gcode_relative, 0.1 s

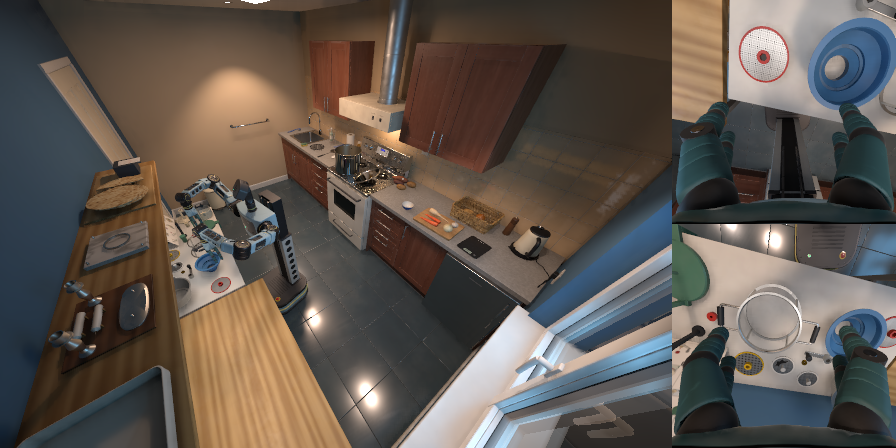R 361 -309 286, 0 0 -100, 0 100 0, 112, tips 19 -66 131, 19 66 131, -19 66 131, -19 -66 131. L 410 40 232, 0 0 -100, 0 -100 0, 112, tips 19 66 131, 19 -66 131, -19 -66 131, -19 66 131. Base. Camera 566 1280 1330, -56 -51 -66, -67 74 0

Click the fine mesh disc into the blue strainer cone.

T1 G91 G1 X6.8 Y-0.3 Z-1.8 A1.0 B-2.6 C-4.2 S91.8
T2 G91 G1 X9.4 Y3.3 Z0.7 A-2.2 B0.1 C0.0 S92.5
